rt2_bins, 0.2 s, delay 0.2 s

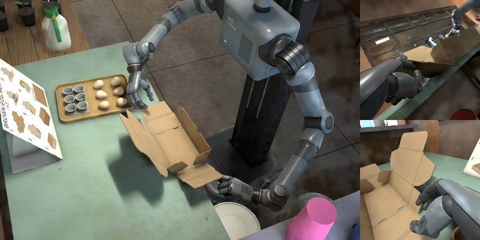R 486 -95 873, -33 57 -75, 87 49 -1, 34, tips 17 22 123, 26 72 124, 6 72 125, -15 72 121. L 412 358 779, 56 -53 -63, -46 44 -78, 0, tips 36 -77 95, 30 -110 120, 6 -40 65, -13 -38 60. Base. Camera 962 914 2080, -35 -54 -76, -87 49 4

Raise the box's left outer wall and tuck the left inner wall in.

0 136 128 127 137 145 106 164 128 128 128 128 128 128 128 128 128 128 128 128 128 128 128 128 128 128 255 128 128 128 128 128 128 128 128 128 128 128 128 128 128 128
